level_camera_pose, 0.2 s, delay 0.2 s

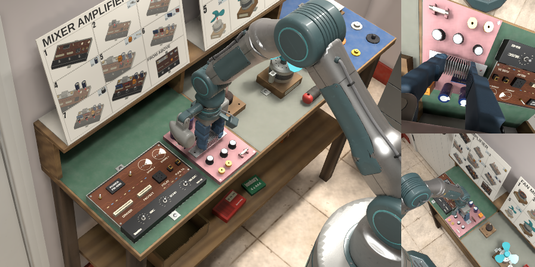R 122 1391 1106, 0 100 0, -69 0 -72, 43. Base. Camera 1429, 6 77 63, 100 -8 0
R531848526500600500431500428043 B500500500

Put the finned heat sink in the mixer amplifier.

R513840515501600500431500427033
